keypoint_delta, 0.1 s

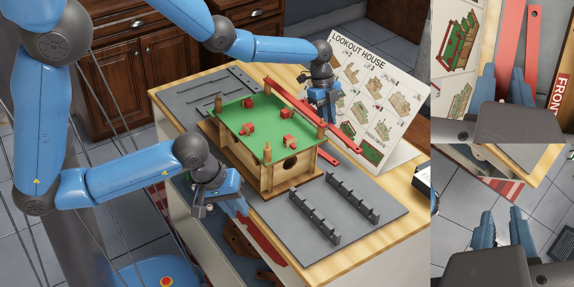R 14 854 768, 42 90 8, 89 -40 -21, 20. L 306 958 1215, 16 96 -25, -87 2 -49, 19. Base. Camera 1063, -3 65 76, 100 5 0

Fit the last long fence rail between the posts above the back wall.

R500500500 L500495500516501509483501490 B500500500
